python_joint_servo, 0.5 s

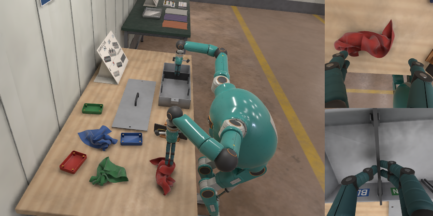R joints 119 125 -87 97 105 -93 -91, 373 -583 87, 0 0 -100, 1 100 0, 0, tips 0 -9 144, 12 8 146, -12 8 146. L joints 131 105 -78 122 -66 98 -42, 399 332 133, 0 0 -100, 0 -100 0, 126, tips 0 75 145, 12 -74 147, -12 -74 147. Torso joints 334. Base. Camera 456 1299 1087, 0 -81 -58, -99 -6 8
right.servo_j([2.078, 2.178, -1.526, 1.688, 1.835, -1.615, -1.584])
right.gripper.move(0.000)
right.move_thumb(0.000, -0.009, 0.144)
right.move_index(0.012, 0.008, 0.146)
right.move_middle(-0.012, 0.008, 0.146)
left.servo_j([2.290, 1.838, -1.369, 2.137, -1.154, 1.717, -0.735])
left.gripper.move(0.126)
left.move_thumb(0.000, 0.075, 0.145)
left.move_index(0.012, -0.074, 0.147)
left.move_middle(-0.012, -0.074, 0.147)
torso.move(0.334)
base.move(0.000, 0.000, 0.000)

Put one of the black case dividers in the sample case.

right.servo_j([2.048, 2.179, -1.570, 1.712, 1.835, -1.539, -1.580])
right.move_thumb(0.000, 0.016, 0.129)
right.move_index(0.012, -0.013, 0.135)
right.move_middle(-0.012, -0.014, 0.134)
left.servo_j([2.290, 1.838, -1.369, 2.137, -1.154, 1.717, -0.736])
